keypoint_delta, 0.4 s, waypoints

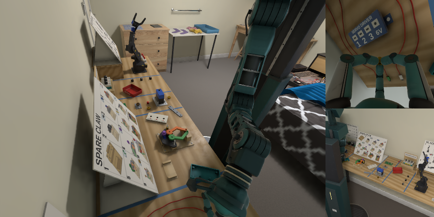R 162 492 105, -13 94 -30, 62 31 72, 7, tips 0 -12 135, 10 6 136, -11 6 136. Base. Camera 565, 3 64 77, 100 -5 0

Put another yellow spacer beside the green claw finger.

R502491604457452447452458422t500504498i493496495m506496495
